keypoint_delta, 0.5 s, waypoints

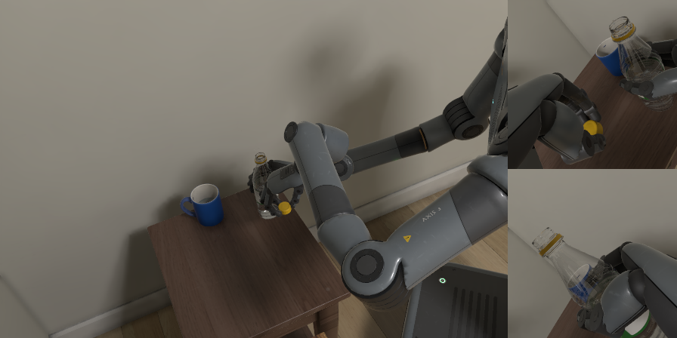R -100 874 908, -79 18 -59, -60 0 80, 30, tips 16 22 122, 25 68 124, 6 69 124, -15 76 121. L -30 839 810, 0 100 1, 100 0 -5, 20, tips 17 -30 123, 25 -63 124, 6 -70 124, -14 -62 121. Camera 987, -8 66 75, 99 13 0

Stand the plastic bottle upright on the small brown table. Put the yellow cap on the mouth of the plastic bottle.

R500500500491501512508501488t503524494i498486497m500492497r500495499 L483408532483500513520501484t504473490i499515495m500513496r500501500
